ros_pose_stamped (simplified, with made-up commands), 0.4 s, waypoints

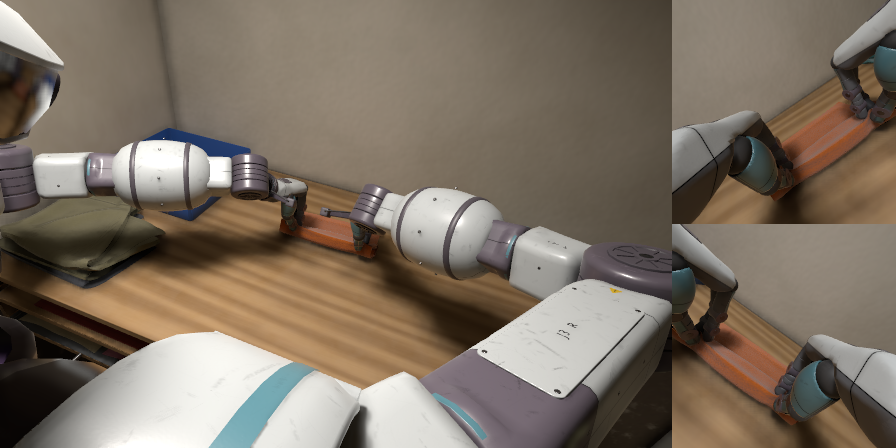R 816 -67 55, 16 6 -98, 97 16 17, 1, tips 22 43 155, 30 64 155, 6 65 155. L 809 116 56, 17 -5 -98, -98 7 -17, 0, tips 22 -45 155, 30 -65 156, 6 -65 155. Base. Camera 19 -249 683, 77 24 -58, 36 -93 9
right_pose: {position: {x: 0.8155, y: -0.0669, z: 0.0546}, orientation: {x: 0.645, y: 0.759, z: 0.077, w: 0.041}}
right_gripper: {position: 0.0009}
right_thumb: {thumb_x: 0.0219, thumb_y: 0.0431, thumb_z: 0.1546}
right_index: {index_x: 0.0296, index_y: 0.0642, index_z: 0.1554}
right_middle: {middle_x: 0.0062, middle_y: 0.0646, middle_z: 0.1548}
left_pose: {position: {x: 0.8086, y: 0.1160, z: 0.0561}, orientation: {x: -0.676, y: 0.732, z: -0.076, w: 0.047}}
left_gripper: {position: 0.0000}
left_thumb: {thumb_x: 0.0221, thumb_y: -0.0449, thumb_z: 0.1545}
left_index: {index_x: 0.0298, index_y: -0.0653, index_z: 0.1556}
left_middle: {middle_x: 0.0061, middle_y: -0.0649, middle_z: 0.1546}
base: {forward: 0.0000, left: 0.0000, turn_left: 0.000}

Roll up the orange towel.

right_pose: {position: {x: 0.8074, y: -0.0665, z: 0.0529}, orientation: {x: 0.648, y: 0.760, z: 0.039, w: 0.008}}
right_gripper: {position: 0.0000}
right_thumb: {thumb_x: 0.0229, thumb_y: 0.0605, thumb_z: 0.1494}
right_index: {index_x: 0.0290, index_y: 0.0535, index_z: 0.1515}
right_middle: {middle_x: 0.0065, middle_y: 0.0596, middle_z: 0.1523}
left_pose: {position: {x: 0.8004, y: 0.1153, z: 0.0546}, orientation: {x: -0.679, y: 0.733, z: -0.039, w: 0.012}}
left_thumb: {thumb_x: 0.0226, thumb_y: -0.0625, thumb_z: 0.1485}
left_index: {index_x: 0.0291, index_y: -0.0527, index_z: 0.1509}
left_middle: {middle_x: 0.0064, middle_y: -0.0608, middle_z: 0.1524}
base: {forward: -0.0001, left: -0.0001, turn_left: 0.000}
